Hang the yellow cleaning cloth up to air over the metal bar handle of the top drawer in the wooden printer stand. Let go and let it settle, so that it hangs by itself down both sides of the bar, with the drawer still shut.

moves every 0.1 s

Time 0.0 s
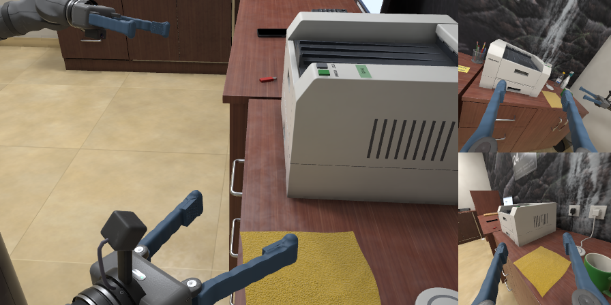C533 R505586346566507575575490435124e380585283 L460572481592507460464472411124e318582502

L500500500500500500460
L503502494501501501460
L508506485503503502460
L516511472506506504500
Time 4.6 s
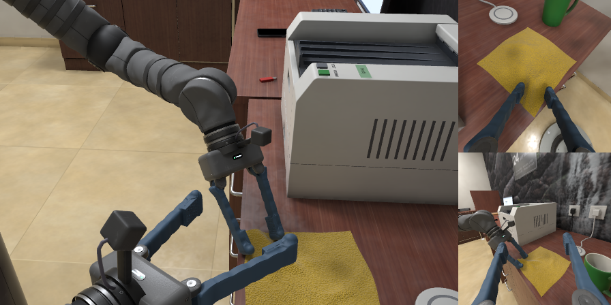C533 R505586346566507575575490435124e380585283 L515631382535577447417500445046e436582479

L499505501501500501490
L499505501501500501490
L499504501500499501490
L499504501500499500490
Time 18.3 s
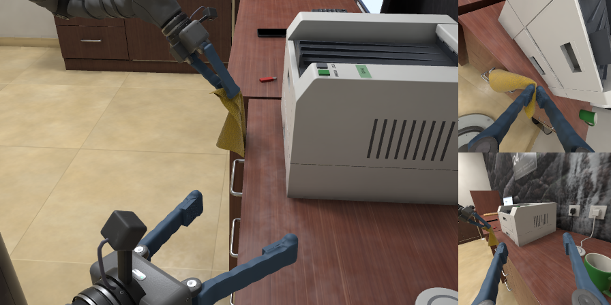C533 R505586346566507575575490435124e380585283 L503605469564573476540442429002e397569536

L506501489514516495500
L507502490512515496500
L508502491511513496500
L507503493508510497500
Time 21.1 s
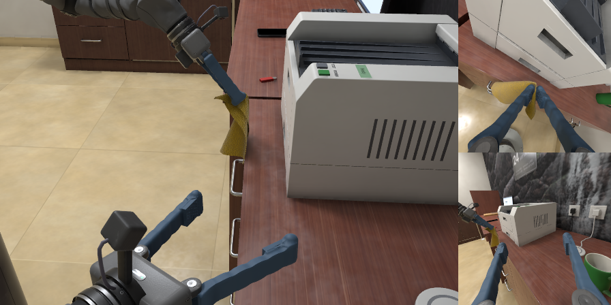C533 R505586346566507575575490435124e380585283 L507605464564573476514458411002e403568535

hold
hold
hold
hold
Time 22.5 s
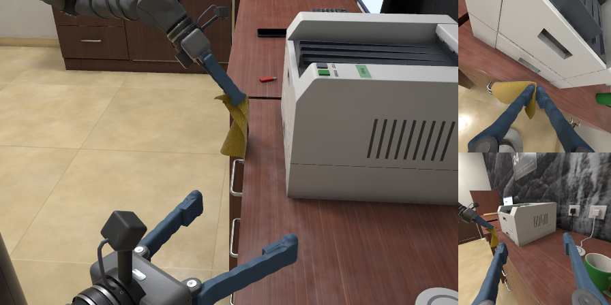C533 R505586346566507575575490435124e380585283 L507605464564573476514458411002e403568535

L482499499
L472498498502502499500e486489513
L469497497502503499500e493468523
L472498494503504500500e507446528
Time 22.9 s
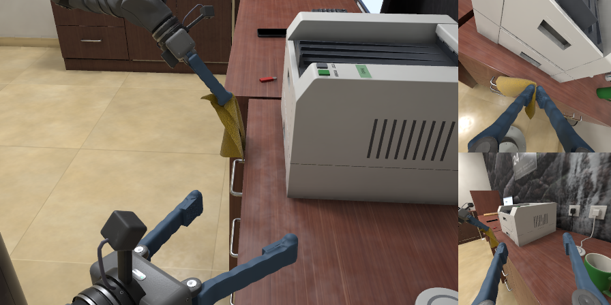C533 R505586346566507575575490435124e380585283 L498605463564573476512460409002e400564539

L481499496e513444524
L489500500e511461515
Le504481507
hold
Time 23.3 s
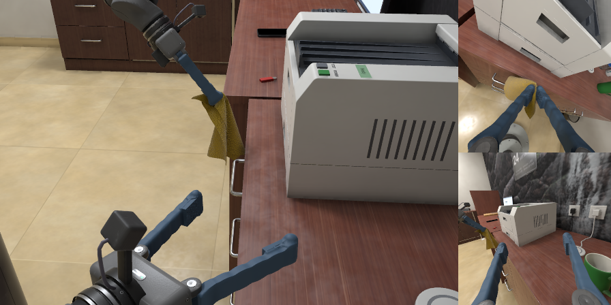C533 R505586346566507575575490435124e380585283 L495605463564573476510461408002e403550545

hold
hold
hold
hold
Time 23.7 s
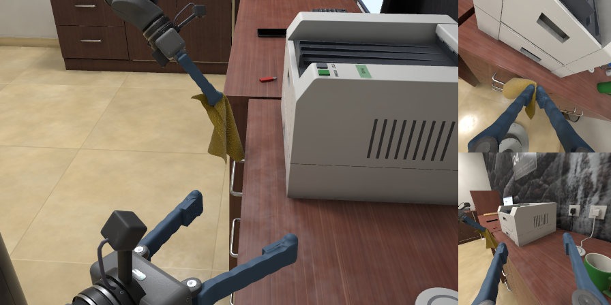C533 R505586346566507575575490435124e380585283 L494605463563574476510461408002e403550545

hold
hold
hold
hold
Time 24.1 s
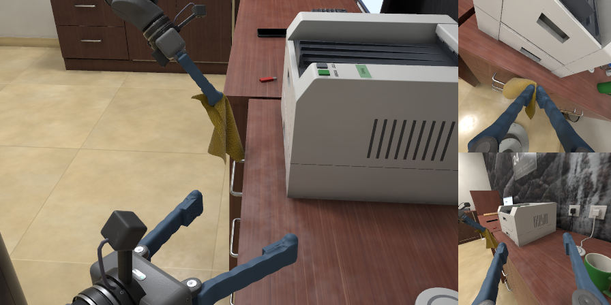C533 R505586346566507575575490435124e380585283 L495605463563574476510461408002e403550545

hold
hold
hold
hold
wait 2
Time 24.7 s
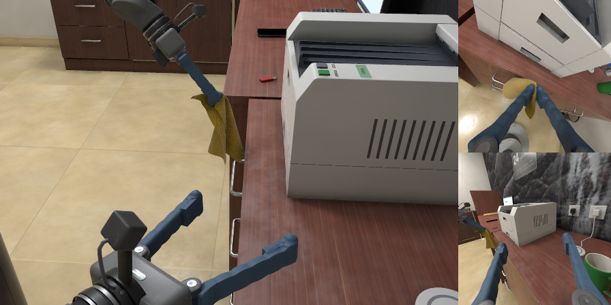C533 R505586346566507575575490435124e380585283 L494605463563574476510461408002e403550545

hold
hold
hold
hold
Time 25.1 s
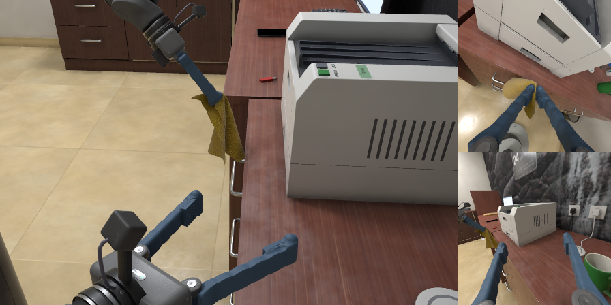C533 R505586346566507575575490435124e380585283 L494605463563574476510461408002e403550545

hold
hold
hold
hold
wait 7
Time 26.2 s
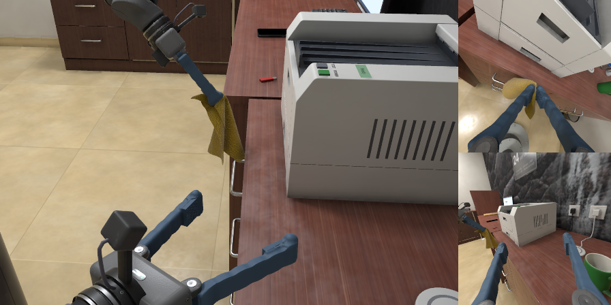C533 R505586346566507575575490435124e380585283 L495605463563574476510461408002e403550545

hold
hold
hold
hold
hold
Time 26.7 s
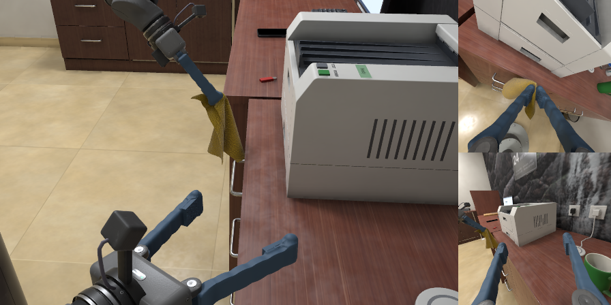C533 R505586346566507575575490435124e380585283 L495605463563574476510461408002e403550545

hold
hold
hold
hold
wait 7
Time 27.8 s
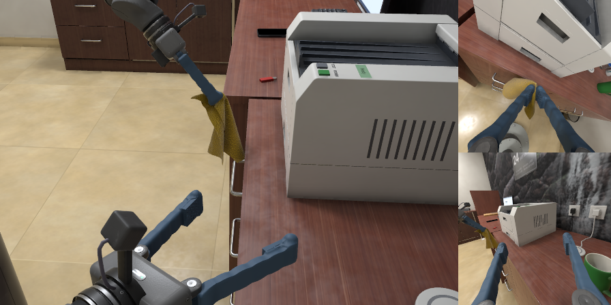C533 R505586346566507575575490435124e380585283 L495605463563574476510461408002e403550545

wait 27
L507501502
L515502504
L522503508500499499500
L525503511
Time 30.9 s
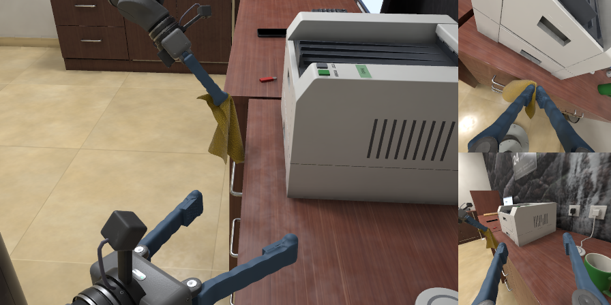C533 R505586346566507575575490435124e380585283 L498605464563573476510461408002e404550544

L523504514
L521505516
L517505516
L513505515
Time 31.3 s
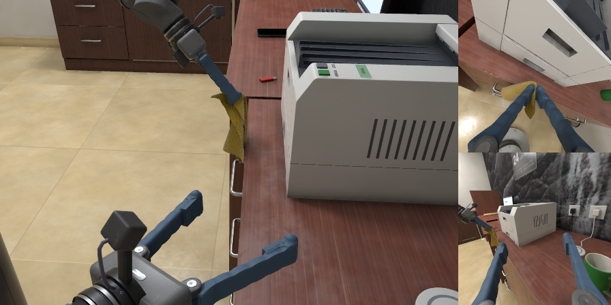C533 R505586346566507575575490435124e380585283 L505607469564573476511461409002e406550543

L508503510
hold
L501501502
hold
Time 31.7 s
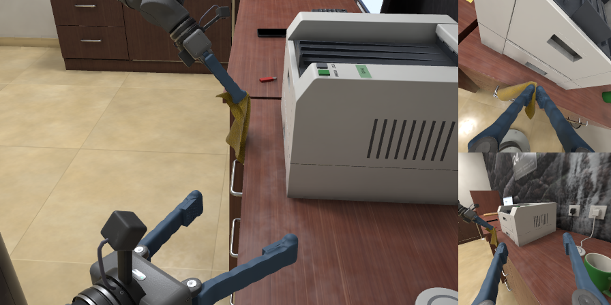C533 R505586346566507575575490435124e380585283 L507608471564573476511461409002e405550544

hold
hold
hold
hold
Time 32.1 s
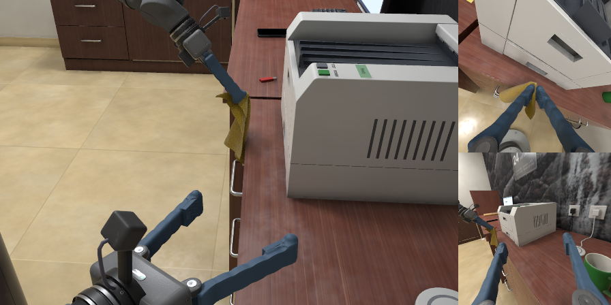C533 R505586346566507575575490435124e380585283 L507608471564573476511461409002e405550544

hold
hold
hold
hold
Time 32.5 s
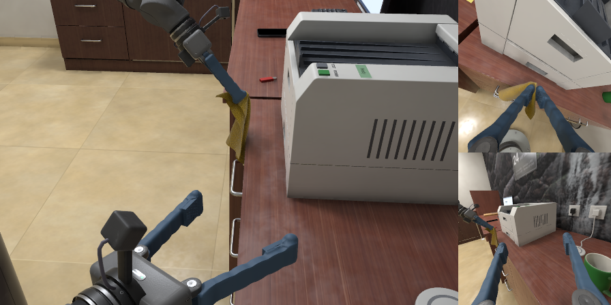C533 R505586346566507575575490435124e380585283 L507608471564573476511461409002e405550544

hold
hold
hold
hold
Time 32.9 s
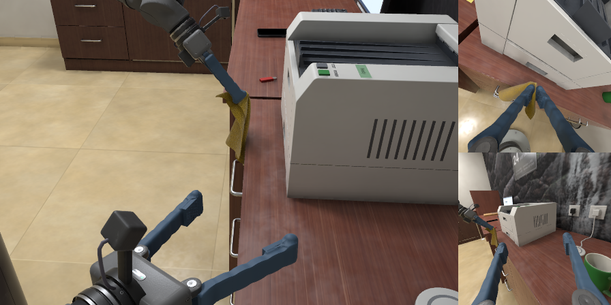C533 R505586346566507575575490435124e380585283 L507608471564573476511461409002e405550544

hold
hold
hold
hold
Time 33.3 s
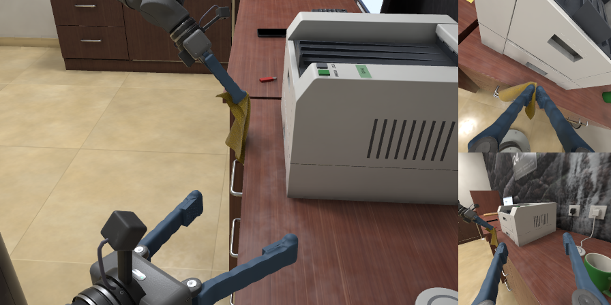C533 R505586346566507575575490435124e380585283 L507608471564573476511461409002e405550544

hold
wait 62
L499509500e500500500
L499518501
L499525501
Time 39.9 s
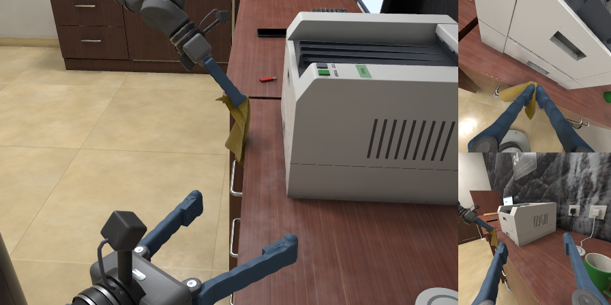C533 R505586346566507575575490435124e380585283 L507610471564573476511461409002e405550544

L498529501
L497530501
L497531502500501500500
L496531502501501499500
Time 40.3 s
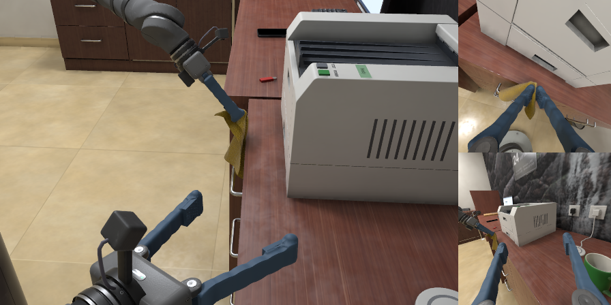C533 R505586346566507575575490435124e380585283 L507621472564573476510461408002e404555542

L495532503502502499500
L494532502502502499500
L495532503503503499500
L495532502503504499500
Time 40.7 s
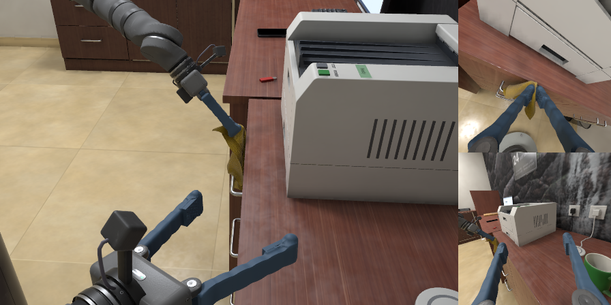C533 R505586346566507575575490435124e380585283 L505631473564573476507463407002e402559541

L495533502504504499500
L496533502504505498500e492521490
L497533501505506498500e488528487
L496533500506506498500e483533484
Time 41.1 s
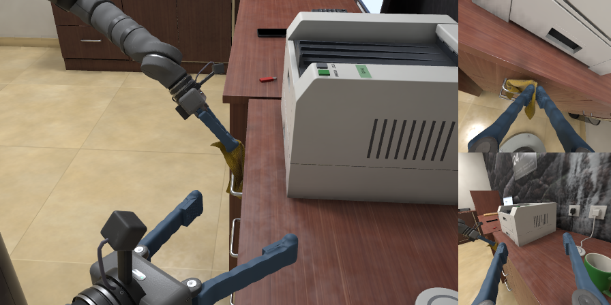C533 R505586346566507575575490435124e380585283 L504642473564573476501468405002e400565538

L493532501506506498500e479535482
L486530500507507497500e469538480
L480529501507508497500e460540478
L475529502508508497500e456539476
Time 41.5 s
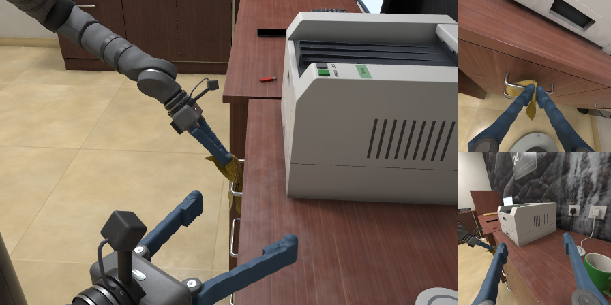C533 R505586346566507575576490435124e380585283 L499652473564573475492475404002e392577532

L475530503508508497500e459533476
L481531502507507497500e471524480
L489533501507507497500
L496535500506506497500
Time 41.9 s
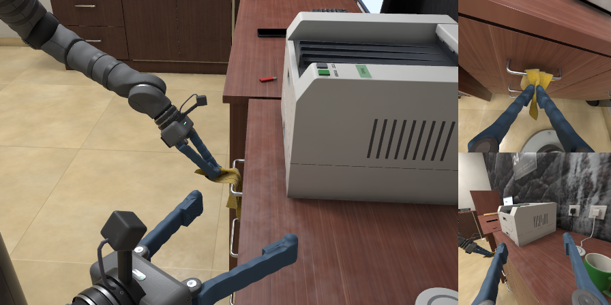C533 R505586346566507575575490435124e380585283 L494663474564573476483483403002e381586525

L501535499505506498500
L503533500504505498500
L504528500504504499500
L503519500503503499500
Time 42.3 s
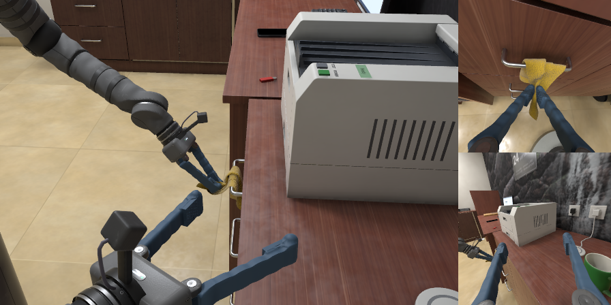C533 R505586346566507575575490435124e380585283 L494673474564573476477489403002e383589521

hold
hold
hold
hold
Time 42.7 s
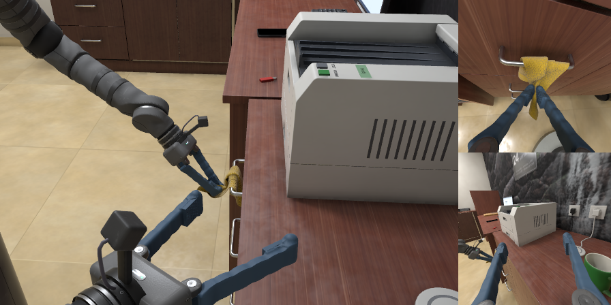C533 R505586346566507575575490435124e380585283 L495675473564573476476489404002e384590519

hold
hold
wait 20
L500506500
L500511500
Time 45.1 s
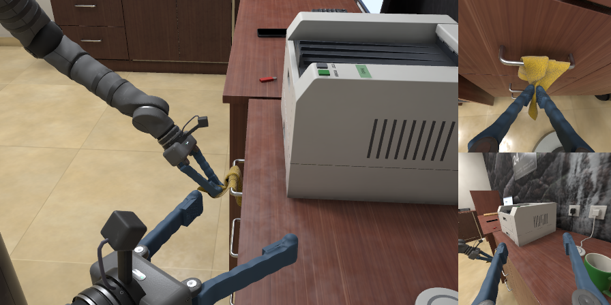C533 R505586346566507575575490435124e380585283 L495676473564573476476489404002e384590519

hold
L500506500
hold
hold
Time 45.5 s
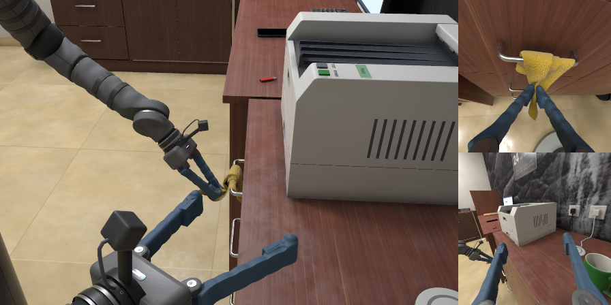C533 R505586346566507575575490435124e380585283 L495678474564573476476489404002e385591518

hold
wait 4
L500500500500500500540
L500500500500500500540
L500500500500500500540
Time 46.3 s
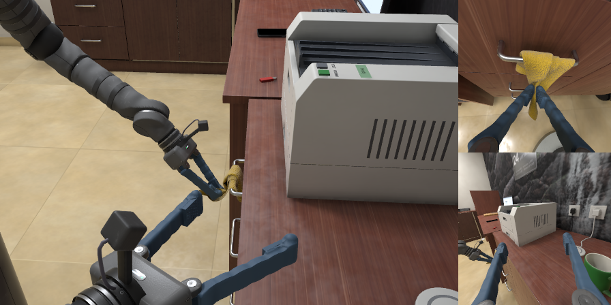C533 R505586346566507575575490435124e380585283 L495678473564573476476489404003e385591518

L500500500500500500540
L500500500500500500518
hold
hold
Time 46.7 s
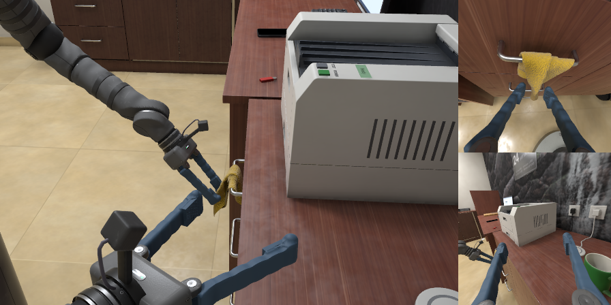C533 R505586346566507575575490435124e380585283 L495678473564573476476489404042e385591518

hold
hold
hold
hold
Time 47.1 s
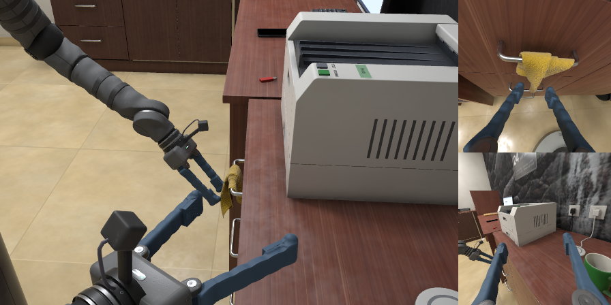C533 R505586346566507575575490435124e380585283 L495678473564573476476489404049e385591518

hold
hold
hold
L492495503500500500540
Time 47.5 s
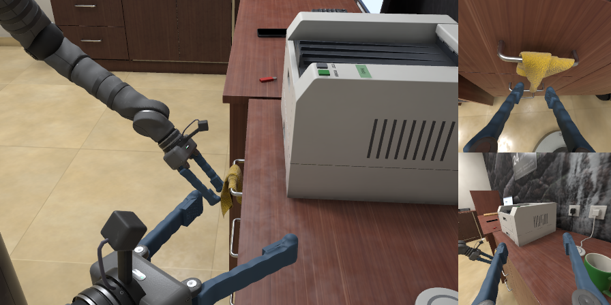C533 R505586346566507575575490435124e380585283 L495678473564573476476489404049e385591518

L484490506500500500540e480498507
L472483510500500500540e467495512
L465478513500500500540e457493513
L459475515500500500540e453489515
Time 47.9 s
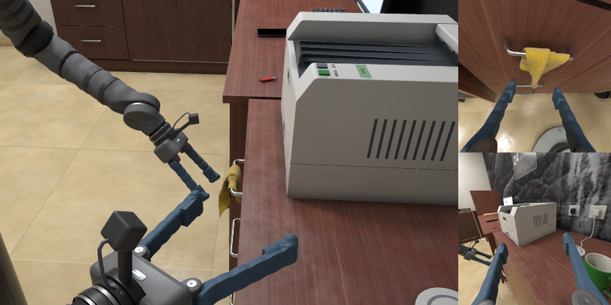C533 R505586346566507575576490435124e380585283 L487673476564573476476489404090e376590521

L457473516500500500534e450487514
L458473515e450486511
L460475515e453484510
L467479513e460486506
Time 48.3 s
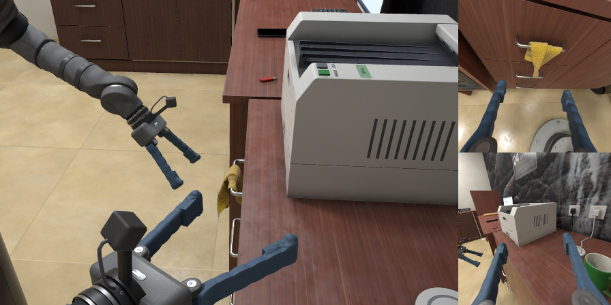C533 R505586346565507575576490435124e380585283 L475665481564573476476489403124e360585526

L474484510e469490503
L485490506e480495500
hold
hold
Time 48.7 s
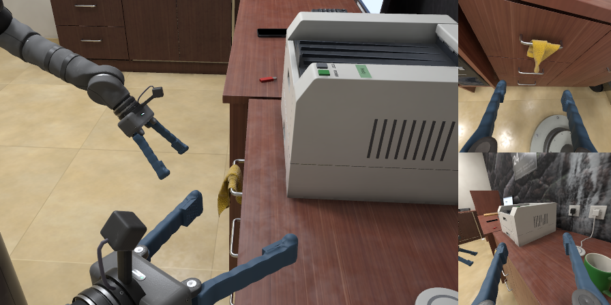C533 R505586346566507575575490435124e380585283 L467660484564573476476489404124e352582526

hold
hold
hold
hold
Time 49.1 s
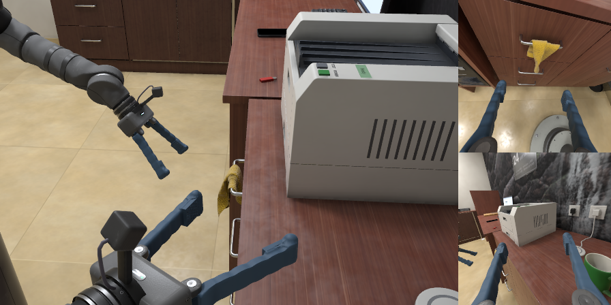C533 R505586346566507575575490435124e380585283 L467660484564573476476489404124e351582526

hold
hold
hold
hold
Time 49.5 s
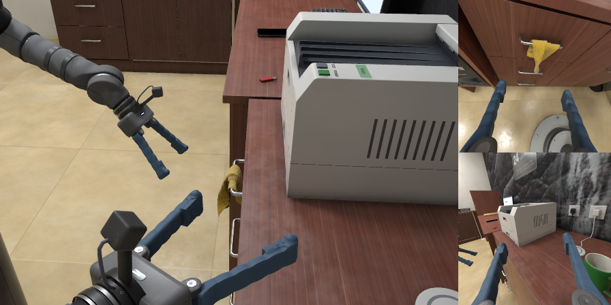C533 R505586346566507575575490435124e380585283 L467660484564573476476489404124e351582526

done
